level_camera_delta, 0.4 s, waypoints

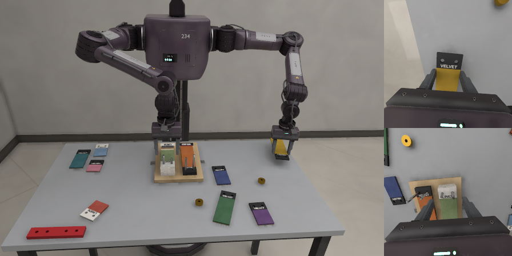R -82 589 912, 0 100 0, -100 0 -8, 70. L 426 662 1047, 0 100 -1, -99 0 11, 57. Base. Camera 1553, 1 47 88, 100 -3 0

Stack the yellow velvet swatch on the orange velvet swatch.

R460490520500540500500 L430420480501500500490 B501500500
